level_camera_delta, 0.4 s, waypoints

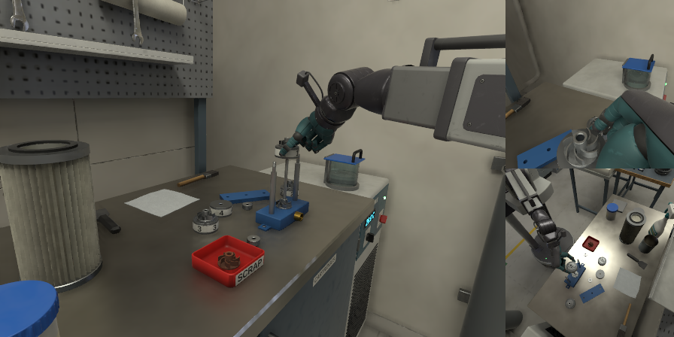R 95 138 704, -61 75 25, 42 3 91, 28, tips 15 12 123, 15 77 123, 7 32 70, -7 29 65, -17 31 57. Base. Camera 319, 1 26 96, 100 -4 0

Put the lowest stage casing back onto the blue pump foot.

R501532500498500503485t501521496i502479497m500500501r500500499l501500501 B500500500
